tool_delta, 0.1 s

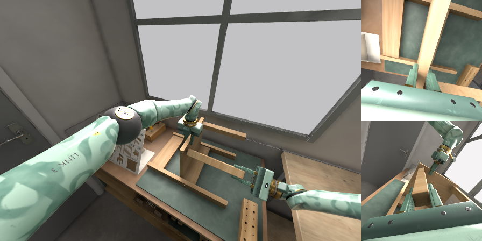R 231 474 280, -88 -1 47, 35 -68 65, 32. L 43 459 439, -1 100 0, 89 0 -46, 20. Base. Head 3 36. Camera 734, 0 59 80, 100 0 0

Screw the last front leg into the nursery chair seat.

R500500501501500500540 L500501500500500501480 B500500500
